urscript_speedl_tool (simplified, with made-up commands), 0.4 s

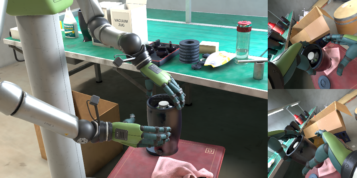R 17 547 903, 67 20 71, 72 0 -69, 96, tips 15 -30 112, 21 123 113, 4 123 114, -13 124 110, -28 115 94. L 49 510 959, 2 100 -2, -84 3 55, 96, tips -1 -2 123, 22 -123 114, 4 -122 116, -13 -119 114, -28 -115 94. Camera 1244, -3 42 91, 100 7 0

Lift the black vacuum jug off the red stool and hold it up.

right: speedl(in_tool([0.013, -0.014, 0.134, 0.00, 0.00, 0.00]), a=5)
right: rq_move(0)
right: set_thumb([0.000, 0.011, 0.005])
right: set_index([0.000, -0.012, 0.007])
right: set_middle([0.000, -0.011, 0.007])
right: set_ring([0.000, -0.012, 0.007])
right: set_little([0.000, -0.002, 0.001])
left: speedl(in_tool([0.000, 0.000, 0.000, 0.00, 0.00, 0.00]), a=5)
left: rq_move(14)
left: set_thumb([0.000, 0.000, 0.000])
left: set_index([0.000, 0.000, 0.000])
left: set_middle([0.000, 0.000, 0.000])
left: set_ring([0.000, 0.000, 0.000])
left: set_little([0.000, 0.000, 0.000])
